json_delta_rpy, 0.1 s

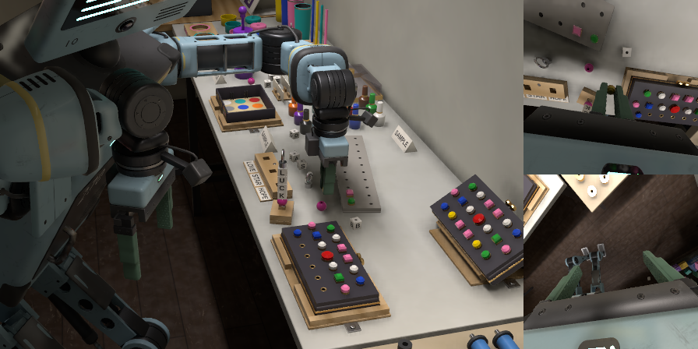R 332 -314 260, 0 0 -100, 0 -100 0, 110. L 503 178 92, -1 0 -100, 38 -92 0, 14. Base. Camera 670 -1060 827, -21 84 -50, 97 24 0

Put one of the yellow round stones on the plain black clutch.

{"left": {"position": {"x": -2.3, "y": -23.9, "z": -0.9}, "rotation": {"roll": 0.0, "pitch": 0.1, "yaw": 0.7}, "grip": 0.00}}
